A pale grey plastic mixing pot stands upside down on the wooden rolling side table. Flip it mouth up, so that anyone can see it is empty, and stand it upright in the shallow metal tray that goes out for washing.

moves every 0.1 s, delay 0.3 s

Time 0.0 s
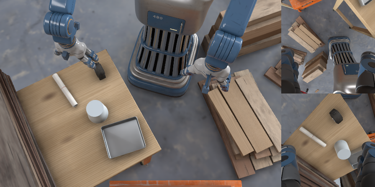C572 R439740367500600500595500470115t500428616i515570617m485570617e457667440 L553719337500600500405500530115t500572616i515429617m485429617e581658408

hold
R504503494498500501500
R509509483494500502500
R514517472491500503500
R517523464489500503500
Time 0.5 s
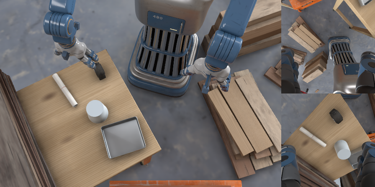C572 R439740366500600500595500470115t500428616i515570617m485570617e457667440 L553719337500600500405500530115t500572616i515429617m485429617e581658408

R519527461487499503500
R518529461487499504500 L500499501
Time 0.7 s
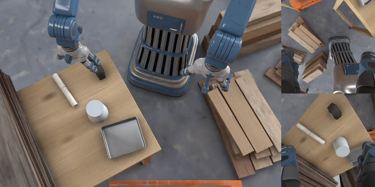C572 R441742362498600494595500470115t500428616i515570617m485570617e458668439 L553719336500600500405500530115t500572616i515429617m485429617e581658408

R517532463487500504500
R515536465487500504500
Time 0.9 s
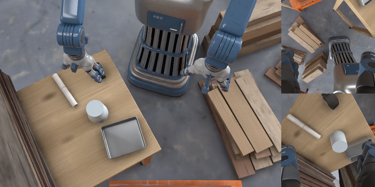C572 R445748353496599486596500470115t500428616i515570617m485570617e459670435 L553719336500600500404500530115t500572616i515429617m485429617e581658408

R511536472488500503500
R505532482489500503500
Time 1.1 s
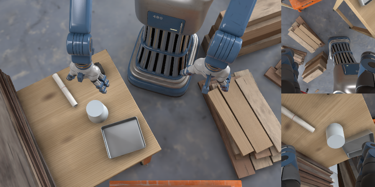C572 R449755345493597477596500471115t500428616i515570617m485570617e461674431 L553719337500600500404500530115t500572616i515429617m485429617e581658408

R502521491492500502500
R501508497
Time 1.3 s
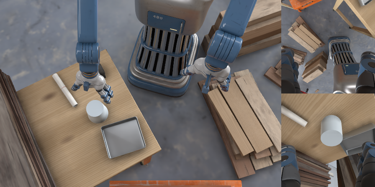C572 R452763337490594468596500471115t500428616i515570617m485570617e464678426 L553719337500600500404500530115t500572616i515429617m485429617e581658408

hold
hold
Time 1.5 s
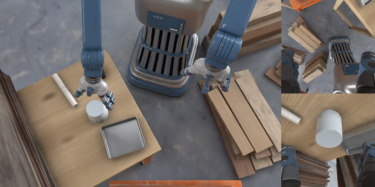C572 R453770334488592461596500471115t500428616i515570617m485570617e465681423 L553719336500600500404500530115t500572616i515429617m485429617e581658408

hold
hold
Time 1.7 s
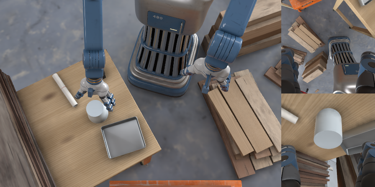C572 R453771334488591460596500471115t500428616i515570617m485570617e466682422 L553719336500600500404500530115t500572616i515429617m485429617e581658408

R499499501
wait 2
R500502500
R499512497t500505500i500494500m500494500
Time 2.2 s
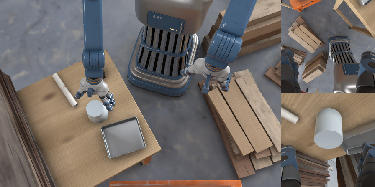C572 R452770334488591460596500471115t500428616i515570617m485570617e466682422 L553719337500600500404500530115t500572616i515429617m485429617e581658408

R499524494t500511500i500488500m500488500
R499531492t500511500
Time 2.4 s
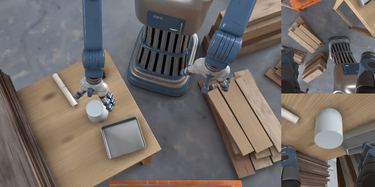C572 R452770334488591460596500471115t500428616i515570617m485570617e465682422 L553719337500600500404500530115t500572616i515429617m485429617e581658408

R498530492t500510499i500490499m500490499
R499523495t500510499i500490499m500490499
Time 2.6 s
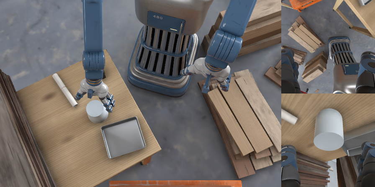C572 R452774333488591460596500471114t500431616i515567618m485567618e465684421 L553719337500600500404500530115t500572616i515429617m485429617e581658408

R499515498t500511500i500489500m500489500
R500507499t500511500i500488500m500488500
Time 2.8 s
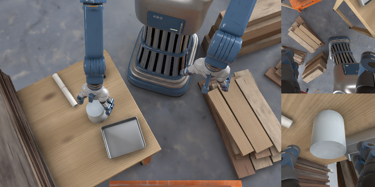C572 R452781331488591460596500471099t500438616i515560618m485560618e465689419 L553719336500600500404500530115t500572616i515429617m485429617e581658408

Rt500512500i500488500m500488500
Rt500501500i500499500m500499500
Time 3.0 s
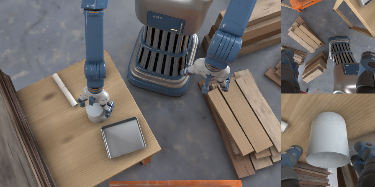C572 R452786330488591460596500471088t500443616i515554617m485554617e465694417 L553719336500600500404500530115t500572616i515429617m485429617e581658408

Rt500503500i500498500m500498500
Rt500505500i500497500m500497500
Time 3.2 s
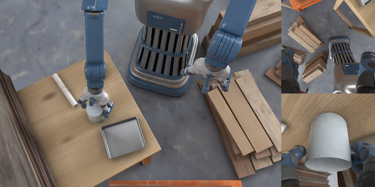C572 R451787330488591460596500471076t500450616i515548618m485548618e465695416 L553719337500600500404500530115t500572616i515429617m485429617e581658408

Rt500508499i500494499m500494499
R500499501 L500500500500500501500
R500493501t500507499i500493499m500493499 L496504499500498505500
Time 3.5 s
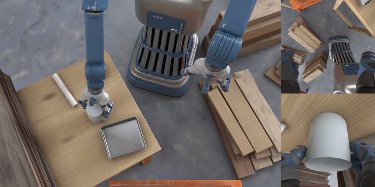C572 R452787330488591460596500471071t500452616i515546618m485546618e466695416 L553719337500600500404500530115t500572616i515429617m485429617e581658408

R500485500t500507499 L491508498500497510500
R500479500498500497500 L485512497499496514500
R500476501497500493500 L481515496499495516500
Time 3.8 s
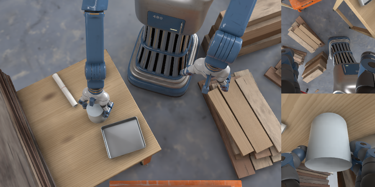C572 R452787330488591460596500471069t500453616i515545617m485545617e466695416 L553719336500600500404500530115t500572616i515429617m485429617e582658408

R500476502496501489500 L479516497500495517500
R500477501495501485500 L479516496499495517500
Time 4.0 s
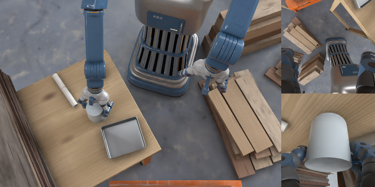C572 R452784330488591460596500471069t500453616i515545617m485545617e465693417 L551721336493600500404493527115t500572616i515429617m485429617e583658408

R500478501494501483500 L480516496499494517500
R500478502494501483500 L479516497499494517500
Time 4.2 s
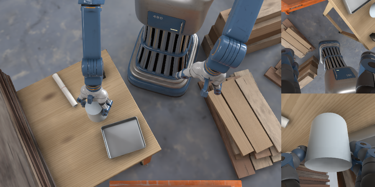C572 R452779330493590458596494471069t500454616i515545617m485545617e463691419 L547725335481598499405482524115t500572616i515429617m485429617e585659407

R502478503494501482500 L478516498499495518500
R504479504494500482500 L478516497500495518500
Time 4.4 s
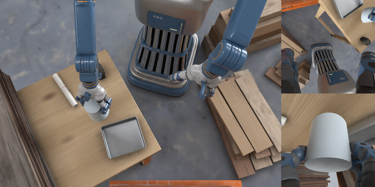C572 R452774330502589454594483470069t500453616i515545617m485545617e457690423 L542728334468595498407470520115t500572616i515429617m485429617e587660406

R505481506493500482500 L479515497500495517500
R507482508493501482500 L479515498499495517500
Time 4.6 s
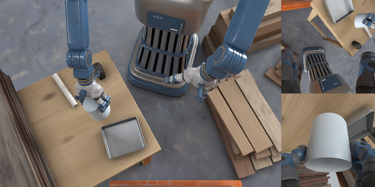C572 R452769330513586450591470471069t500453616i515545617m485545617e451690427 L537732333457590496411458516115t500572616i515429617m485429617e589661405

R509484511494501482500 L478515499499494517500
R512488512494501482500 L478515500499494517500
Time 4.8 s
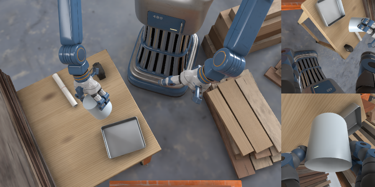C572 R452765331524581446586456472069t500453616i515545617m485545617e445691432 L532736333445583494417446513115t500572616i515429617m485429617e591664403

R514492513494501482500 L478515500499495517500
R514494514493501482500 L477515500500495518500
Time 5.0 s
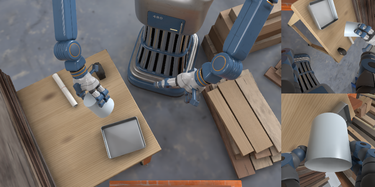C572 R454761333534574442579444474069t500453616i515545617m485545617e440692436 L528739332435576492424436510115t500572616i515429617m485429617e593666401

R513496514493501482500 L477515501500495518500
R513499513494500482500 L477514502499495517500
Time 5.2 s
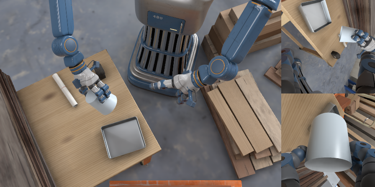C572 R456758335543566438570433476069t500453616i515545617m485545617e435695441 L523742332427567488432427507115t500572616i515429617m485429617e596670398

R512499511494500482500 L476513502499494517500
R510500510493501482500 L476512503499494517500
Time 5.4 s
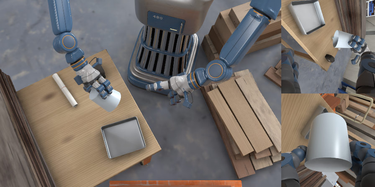C572 R460757338550557435560423479069t500453616i515545617m485545617e430699446 L517746332419557485442419504115t500572616i515429617m485429617e600676395

R508500509493501482500 L476511505499495517500
R508500508494501482500 L476510506499495518500
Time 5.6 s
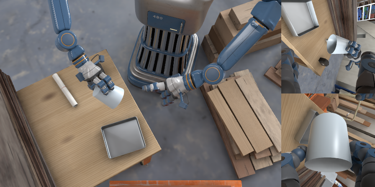C572 R462756341557546432549414483069t500453616i515545617m485545617e425706451 L512749332413546482453412503115t500572616i515429617m485429617e605685391

R507501507494501482500 L479508505499494518500
R506501506494501482500 L484506505500494517500
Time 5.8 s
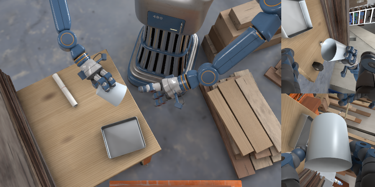C572 R465756343562535429537408487069t500453616i515545617m485545617e422714455 L507752333409535478464407501115t500572616i515429617m485429617e610697387

R504500505494500485500 L487504505500495514500
R503500504495500489500 L490503505499497511500
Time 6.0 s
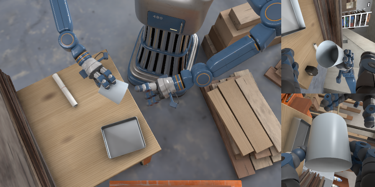C572 R466756345565523428524403491069t500453616i515545617m485545617e420724458 L501755334406522474477403500115t500572616i515429617m485429617e614714385

R502500502498501493500 L494501503499498507500
hold
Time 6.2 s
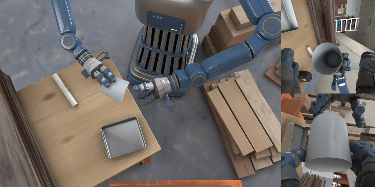C572 R468757346567510426510401496069t500453616i515545617m485545617e420734461 L498756335405510470489401499115t500572616i515429617m485429617e616733387

hold
hold
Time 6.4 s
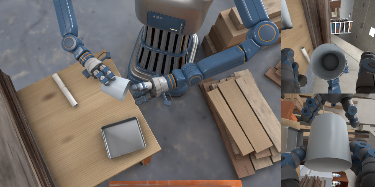C572 R468757347567501426502400500069t500453616i515545617m485545617e421741462 L495757336406502467498400500115t500572616i515429617m485429617e615745389

hold
hold
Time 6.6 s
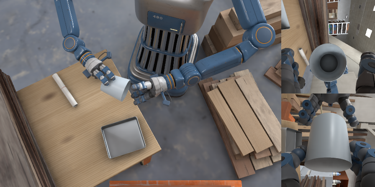C572 R468757347567500425499400500069t500453616i515545617m485545617e421742463 L495757336406500466500400500115t500572616i515429617m485429617e614749390

R501500501
hold
R501500500
hold
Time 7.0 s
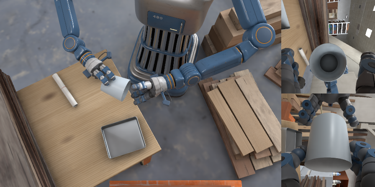C572 R468757347567500425499400500069t500453616i515545617m485545617e421742463 L495757336406500466500400500115t500572616i515429617m485429617e614749390

hold
hold
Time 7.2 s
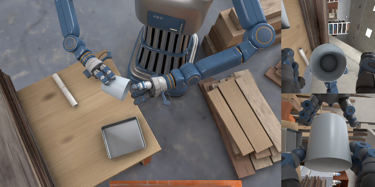C572 R468757347567500425499400500069t500453616i515545617m485545617e421743463 L495757336406500466500400500115t500572616i515429617m485429617e614749390

L490500505t500495500i500506500m500506500
L479501510500501500500t500489500i500511500m500511500
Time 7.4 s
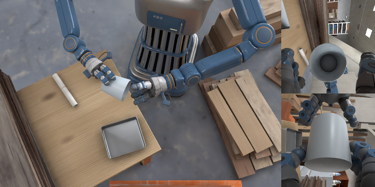C572 R469757347567500425499400500069t500453616i515545617m485545617e422743463 L495757336406500466500400500115t500572616i515429617m485429617e614749390

L474501511t500488500i500512500m500512500
L475500510t500489499i500510499m500510499
